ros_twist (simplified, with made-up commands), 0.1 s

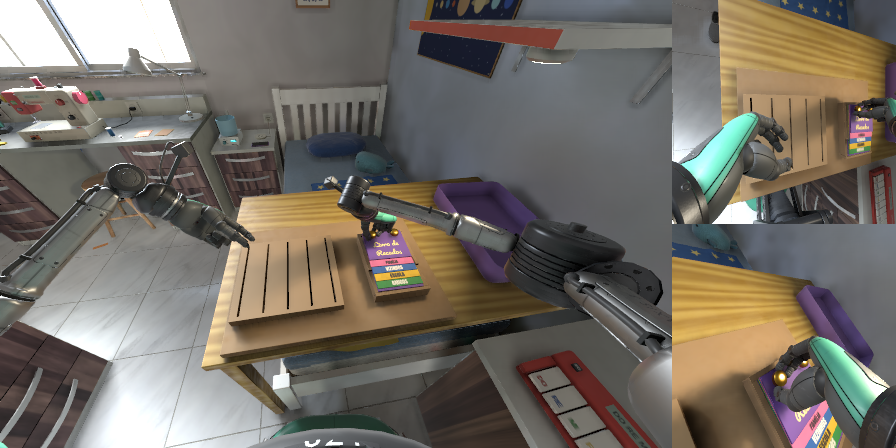R 562 -123 84, 0 0 -100, 62 -78 0, 20, tips 12 29 124, 24 65 125, 5 63 125, -10 43 56, -22 42 51. L 451 193 188, -38 -81 -45, -67 -9 73, 21, tips 11 -37 124, 21 -80 125, 4 -67 125, -10 -40 66, -22 -39 59. Base. Head -2 41. Camera 104 -2 557, 73 -2 -69, -3 -100 0

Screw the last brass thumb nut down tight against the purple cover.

right_twist: {linear: {x: -0.003, y: 0.005, z: 0.000}, angular: {x: 0.04, y: 0.00, z: 1.27}}
right_gripper: {position: 0.031}
right_thumb: {thumb_x: 0.006, thumb_y: -0.030, thumb_z: 0.000}
right_index: {index_x: -0.005, index_y: 0.031, index_z: 0.000}
right_middle: {middle_x: 0.005, middle_y: 0.042, middle_z: 0.000}
right_ring: {ring_x: 0.001, ring_y: 0.000, ring_z: 0.018}
right_little: {little_x: -0.006, little_y: 0.003, little_z: 0.014}
left_twist: {linear: {x: 0.000, y: 0.000, z: 0.000}, angular: {x: 0.00, y: 0.00, z: 0.00}}
left_gripper: {position: 0.021}
left_thumb: {thumb_x: 0.000, thumb_y: 0.000, thumb_z: 0.000}
left_index: {index_x: 0.000, index_y: 0.000, index_z: 0.000}
left_middle: {middle_x: 0.000, middle_y: 0.000, middle_z: 0.000}
left_ring: {ring_x: 0.000, ring_y: 0.000, ring_z: 0.000}
left_little: {little_x: 0.000, little_y: 0.000, little_z: 0.000}
cmd_vel: {linear: {x: 0.000, y: 0.000}, angular: {z: 0.00}}
head: {pan: 0.00, tilt: 0.00}
